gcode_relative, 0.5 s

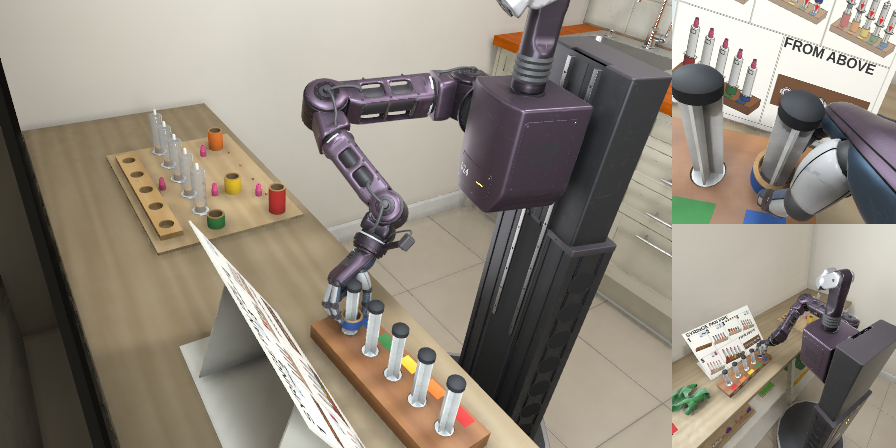R 404 144 66, -4 43 -90, 100 8 -1, 34, tips 12 17 104, 20 63 105, 5 63 105, -9 36 47, -18 35 43. Base. Camera 678 835 765, -26 -78 -56, -96 28 6

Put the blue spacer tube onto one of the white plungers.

G91 G1 X0.7 Y-0.2 Z-10.3 A0.0 B0.0 C0.0 S19.2
